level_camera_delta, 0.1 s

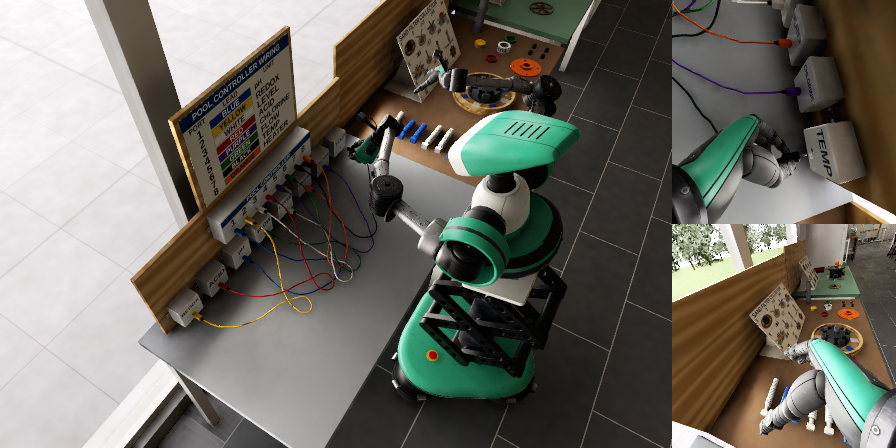R 309 1090 1470, -60 71 37, 52 0 85, 96, tips 15 -12 123, 21 106 124, 4 106 125, -13 107 122, -28 104 102. L 58 1283 1326, -36 62 70, 40 -57 72, 2, tips 17 -34 124, 16 -58 125, 6 -45 63, -10 -43 56, -22 -42 51. Base. Camera 1353, 0 79 61, 100 0 0

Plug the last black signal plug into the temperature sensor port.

R500500500t500500500i500500500m500500500r500500500l500500500 L498500501500500500498t501496499i501505499m500500500r500501501l500500500 B500500500
